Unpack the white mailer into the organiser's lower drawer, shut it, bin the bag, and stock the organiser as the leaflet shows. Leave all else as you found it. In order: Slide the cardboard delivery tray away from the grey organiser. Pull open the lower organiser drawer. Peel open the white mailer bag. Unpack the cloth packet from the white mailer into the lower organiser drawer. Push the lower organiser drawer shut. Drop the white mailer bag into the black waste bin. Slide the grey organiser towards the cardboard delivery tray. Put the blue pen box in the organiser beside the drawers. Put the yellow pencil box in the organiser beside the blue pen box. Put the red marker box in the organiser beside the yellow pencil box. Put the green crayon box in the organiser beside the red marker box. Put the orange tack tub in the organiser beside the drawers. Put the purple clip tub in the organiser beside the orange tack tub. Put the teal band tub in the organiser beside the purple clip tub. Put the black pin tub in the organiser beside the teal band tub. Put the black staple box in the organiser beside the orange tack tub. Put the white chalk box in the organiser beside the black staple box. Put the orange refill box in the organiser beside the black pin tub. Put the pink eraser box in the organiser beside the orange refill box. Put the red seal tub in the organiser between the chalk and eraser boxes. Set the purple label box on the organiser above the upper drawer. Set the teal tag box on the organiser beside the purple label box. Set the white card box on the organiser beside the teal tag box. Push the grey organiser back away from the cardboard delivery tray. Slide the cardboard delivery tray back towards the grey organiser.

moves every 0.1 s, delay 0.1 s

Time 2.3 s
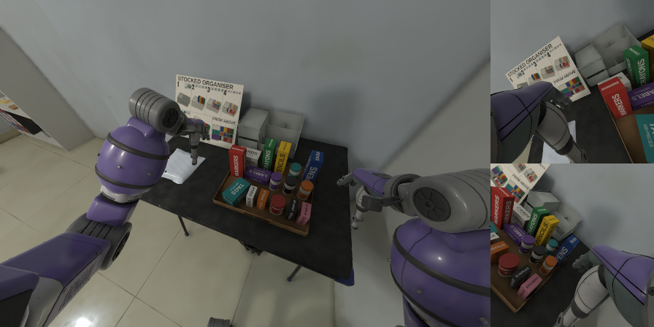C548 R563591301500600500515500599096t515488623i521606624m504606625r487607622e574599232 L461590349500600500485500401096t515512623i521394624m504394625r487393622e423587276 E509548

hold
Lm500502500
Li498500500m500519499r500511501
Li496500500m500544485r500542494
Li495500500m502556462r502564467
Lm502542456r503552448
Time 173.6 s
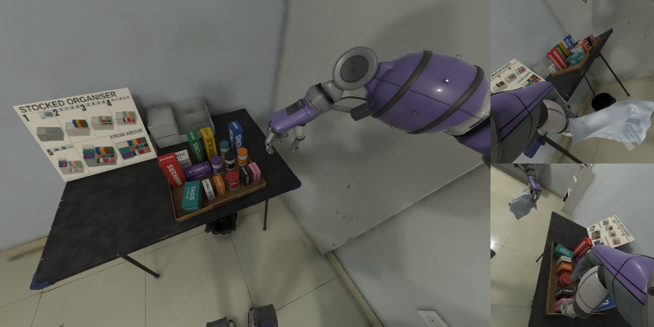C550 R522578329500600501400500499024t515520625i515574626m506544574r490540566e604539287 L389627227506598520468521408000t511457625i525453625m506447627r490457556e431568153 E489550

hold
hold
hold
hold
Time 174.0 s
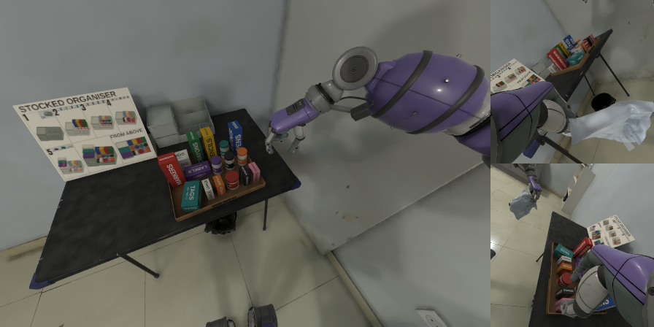C550 R522578329501600500400501499024t515520625i515574626m506544574r490540566e604539287 L389627227507598520468521408000t511457625i525453625m506447627r490457556e431568153 E489550

hold
R498499500500500501500
R497499500
R496498501501500502500e498508500
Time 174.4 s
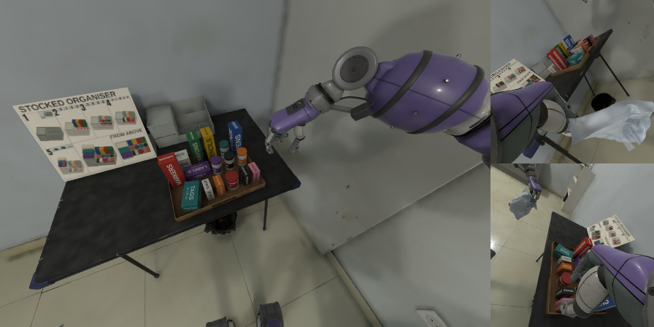C550 R522578329500600500400500499024t515520625i515574626m506544574r490540566e604539287 L389627227507598520468521408000t511457625i525453625m506447627r490457556e431568153 E489550

R494497501501500504500e498512499
R493497501501501505500e498513499
R492496502502502505500e497515499
R492496502502502506500e497517497
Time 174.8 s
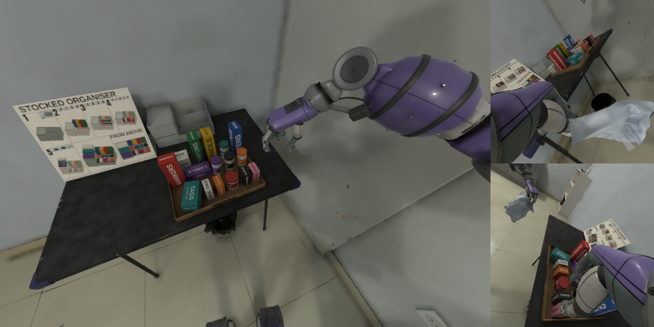C550 R519576330494600502400494500024t515520625i515574626m506544574r490540566e603545287 L389627227507598520468521408000t511457625i525453625m506447627r490457556e431568153 E489550

R494495503502503507500e496519496
R495495504502504508500e497522494
R498495505501505508500e497523492
R502494506501507509500e497525489
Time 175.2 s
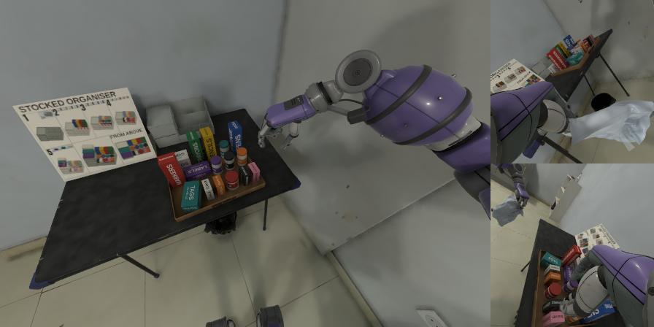C550 R516574331484598505402483505024t515520625i515574626m506544574r490540566e601554284 L389627227507598520468521408000t511457625i525453625m506447627r490457556e431568153 E489550

R507495507501508509500e499526485
R512497507501510509500e499527482
R518498509501512509500e499528479
R524500509500514509500e499527476
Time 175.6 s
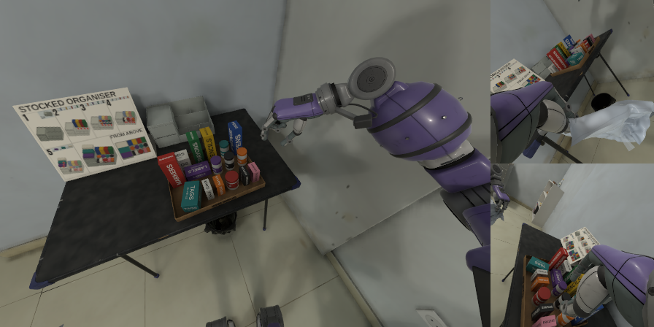C550 R519572334473596509405472516024t515520625i515574626m506544574r490540566e601562279 L389627227507598520468521408000t511457625i525453625m506447627r490457556e431568153 E489550

R531503509500516508500e500526472
R536505508500517506500e501523470
R543508506499518505500e501521468
R549510503498519504500e502518465
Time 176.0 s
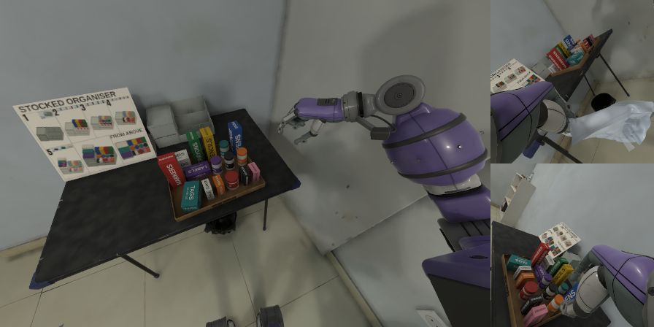C550 R531573338464592516416461536024t515520625i515574626m506544574r490540566e601573268 L389627227507598520468521408000t511457625i525453625m506447627r490457556e431568153 E489550

R552512499498519503500e502515464
R556513496498520501500e503512463
R556512492498519499500e503508463
R557512488498519498500e503505464
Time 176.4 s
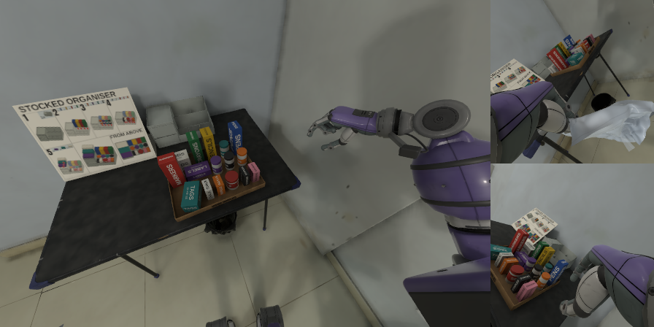C550 R554578338465591524432458560024t515520625i515574626m506544574r490540566e602581252 L389627227507598520468521408000t511457625i525453625m506447627r490457556e431568153 E489550

R555511485497518497500
R552509483497517497500
R549507482498516496500
R544506481498514496500e502496473
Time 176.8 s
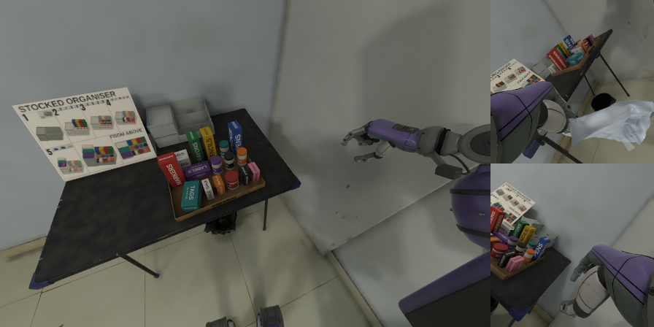C550 R578583332475592529450462578024t515520625i515574626m506544574r490540566e602582237 L389627227507598520468521408000t511457625i525453625m506447627r490457556e431568153 E489550

R537504483497511496500e504494477
R532502484498510496500e503494481
R525501487498508497500e501496485
R518500490499506498500e501497490
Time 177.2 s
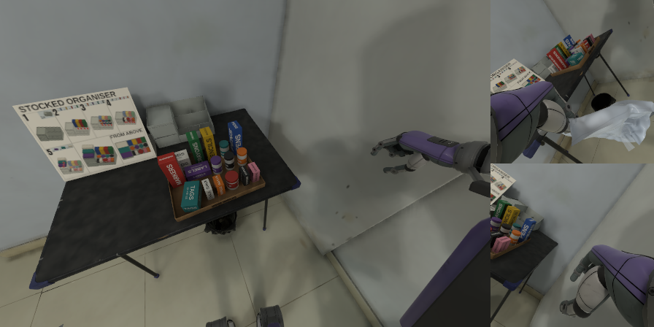C550 R597585324486595530464468587024t515520625i515574626m506544574r490540566e603580225 L389627227507598520468521408000t511457625i525453625m506447627r490457556e431568153 E489550

R510501495499503498500
R504501498
hold
hold
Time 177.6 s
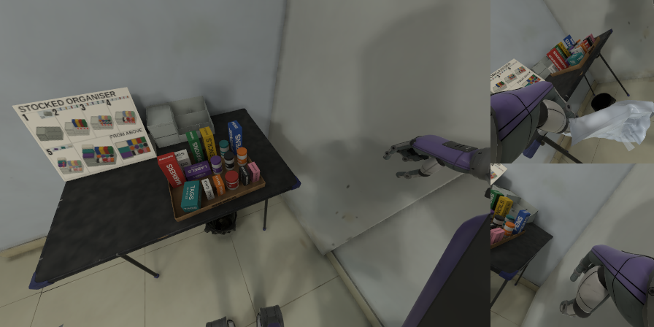C550 R601585322489595529467469589024t515520625i515574626m506544574r490540566e604580223 L389627227507598520468521408000t511457625i525453625m506447627r490457556e431568153 E489550

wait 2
R500501500 L500501500
R500504500e500503499 L500504499e501504501
R500509499e501506498 L500508499e502509502
R500512499e501509498 L500511499e502513502
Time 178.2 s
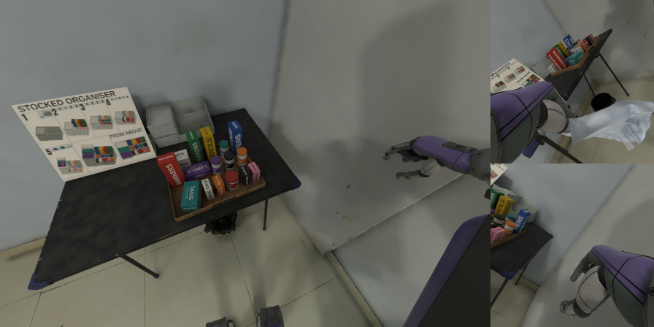C550 R601585321489595529467470589024t515520625i515574626m506544574r490540566e604579222 L389627226507598520468521408000t511457625i525453625m506447627r490457556e431567153 E489550

R500513500e502511499 L500514500499500500500e502514502
R500517501e502514499 L500517500e502517502
R500519500e501517499 L500519500e502519502
R500523500e500520499 L500522500e502521503
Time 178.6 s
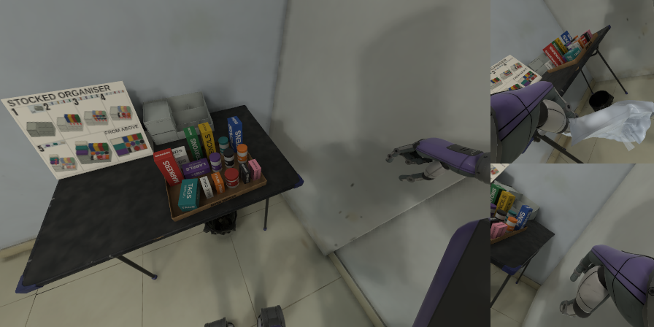C550 R601585318490595528467470589024t515520625i515574626m506544574r490540566e605578219 L390627223507598518468520407000t511457625i525453625m506447627r490457556e433567151 E489550

R500525500500500500500e499520498 L500525500e502523504
R500525500e499519498 L500525500e502522504
R500522500e499519499 L500523500e501521503
R500521500e500519499 L500521500e501520502
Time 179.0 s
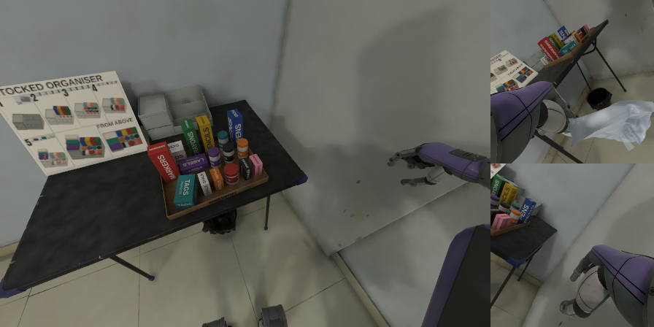C550 R602586316489595528467470589024t515520625i515574626m506544574r490540566e605577216 L390628221507598519468520408000t511457625i525453625m506447627r490457556e434567151 E489550

R500521500e500519499 L500521500e501520502
R500521500e499519499 L500521500e501520502
R500521500e499518499 L500521500e501520503
R500520500e500517499 L500520500e501519502
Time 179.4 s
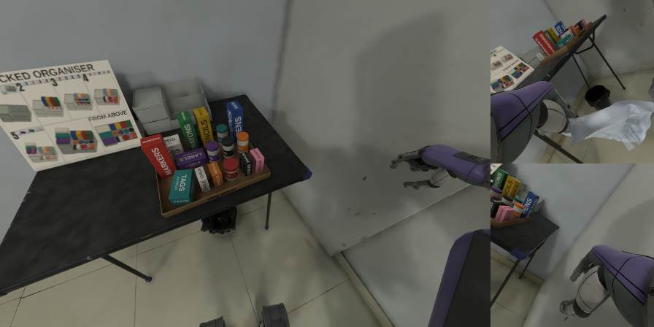C550 R602586314490595529467470589024t515520625i515574626m506544574r490540566e605576213 L391628219507598519468520407000t511457625i525453625m506447627r490457556e435567150 E489550

R500523500e499519499 L500522501e501520503
R500522500e499519500 L500522501e501520503
R500519500e499518500 L500519500e501518502
R500521500e499519500 L500521500e501519503
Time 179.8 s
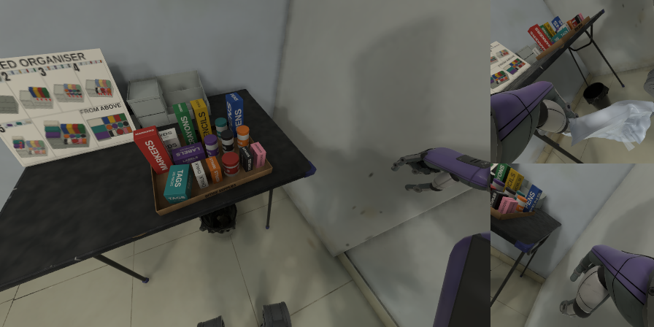C550 R603587312490595528467470589024t515520625i515574626m506544574r490540566e605574211 L391629217507598519468520407000t511457625i525453625m506447627r490457556e435565149 E489550

R500521500e499518500 L500520500e501519503
R500520500e499518500 L500520500e502519503
R500520500e499518500 L500520500e501519503
R500521501e499518500 L500522500e501519503
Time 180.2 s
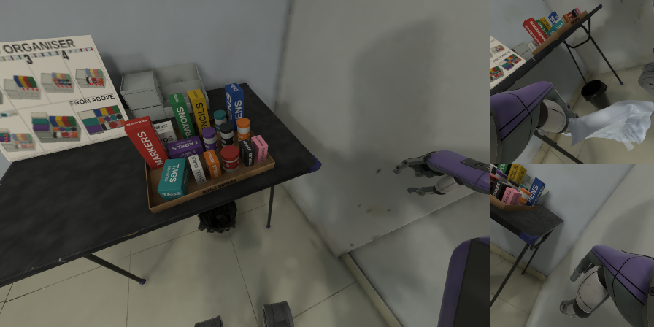C550 R603587310490595528467470589024t515520625i515574626m506544574r490540566e605573209 L391628215507598519468520407000t511457625i525453625m506447627r490457556e436565148 E489550

R499522501e499519500 L500521500e501519503
R500522500e498520500 L500522500e502520504
R500520500e499519500 L500520500e502519503
R500520500e499519500 L500520500e501519503
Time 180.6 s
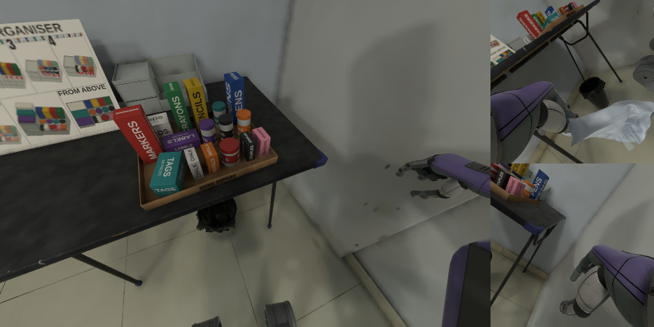C550 R603587308490595528467470589024t515520625i515574626m506544574r490540566e605572206 L392629212507598519468520407000t511457625i525453625m506447627r490457556e437564147 E489550

R500523500e498521500 L500522501e501521504
R500522500e498521501 L500522501e502521504
R500522500e498521501 L500522500e502521504
R500522500e498521501 L500522500e502521504
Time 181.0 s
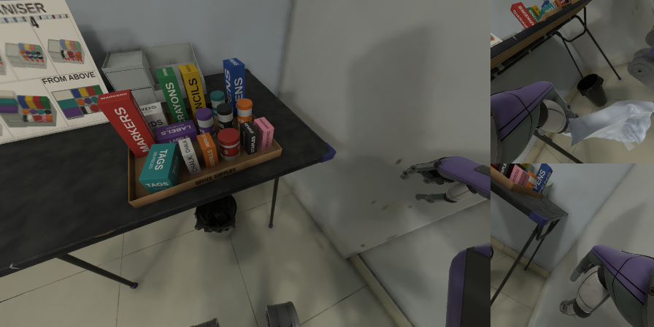C550 R604586305490595528467470589024t515520625i515574626m506544574r490540566e605570203 L392627210507598519468520407000t511457625i525453625m506447627r490457556e439562145 E489550

R500522500e498521501 L500522500e502521505
R500521500e498521501 L500521500e502521505
R500521500e498520501 L500521500e502520504
R500520500e498520501 L500520500e502520504
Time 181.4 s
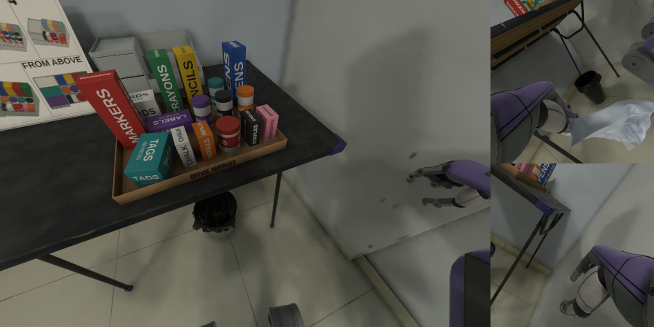C550 R605584301490595528467470589024t515520625i515574626m506544574r490540566e604570199 L393626206507598519468520408000t511457625i525453625m506447627r490457556e440562144 E489550

R500521500e498521501 L500521500e502521505
R499521500e497521501 L500521501e502521505
R500519500e498520501 L500519501e502519504
R500520500e498521501 L500520500e502520505
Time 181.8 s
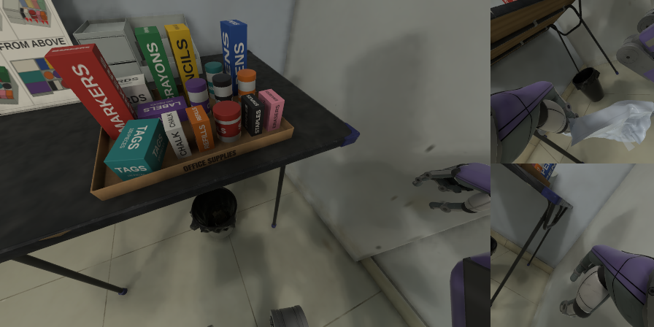C550 R605583298490595528467470589024t515520625i515574626m506544574r490540566e604567197 L394625203507598519468520407000t511457625i525453625m506447627r490457556e442560142 E489550

R500522500e497522501 L500522500e502522505
R500521500e497522501 L500522500501500500500e502522506
R500519500e497520501 L500520500e502521505
R500518500e497519501 L500518500e502520505
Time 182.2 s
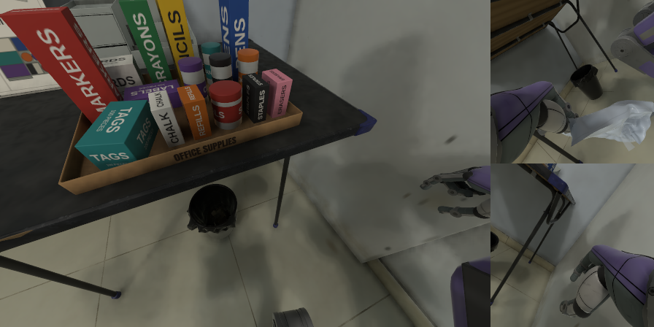C550 R606581294490595528467470589024t515520625i515574626m506544574r490540566e603567193 L395623199507598520468521408000t511457625i525453625m506447627r490457556e444559141 E489550

R500515500e498516501 L500515500e502517504
R500512500e498512500 L500512500e501514503
R500508500e499508499 L500509500e501510502
R500505500e499504499 L500506500e501506501
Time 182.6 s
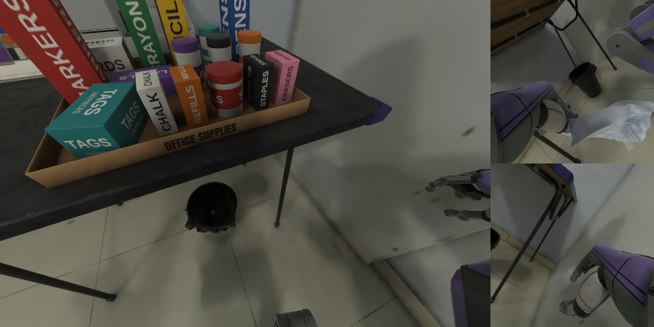C550 R606580292490595529467470589024t515520625i515574626m506544574r490540566e603566192 L395622197507598520468521408000t511457625i525453625m506447627r490457556e445559141 E489550

R500503500e499501499 L500503500e501503500
hold
hold
L502501502
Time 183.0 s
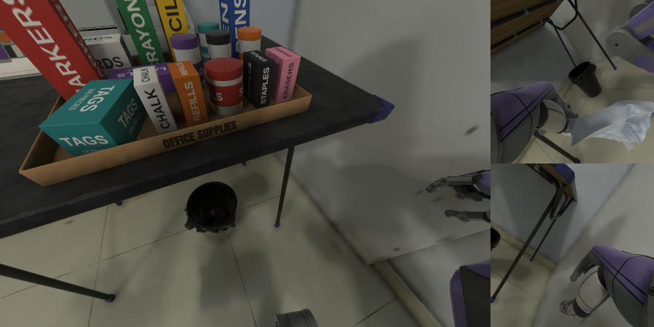C550 R606580292490595529467470589024t515520625i515574626m506544574r490540566e603566191 L395622197506598520468521408000t511457625i525453625m506447627r490457556e445559141 E489550

L510505511
L520509521
L529512529
L534514534e509499499
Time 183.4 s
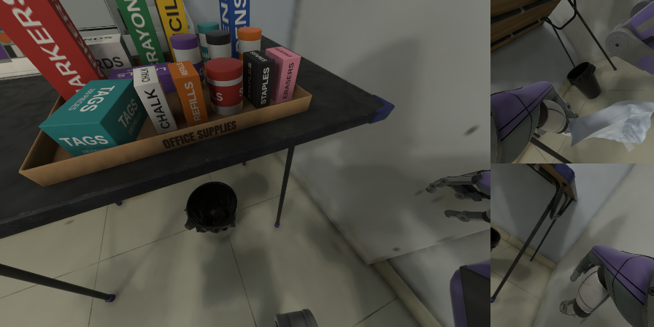C550 R606580292490595528467470589024t515520625i515574626m506544574r490540566e603566191 L401625203507598519468520408000t511457625i525453625m506447627r490457556e447560142 E489550

L535515536e496488494
L537516537e487486494
L537515537e482490497
L537514537e486501502
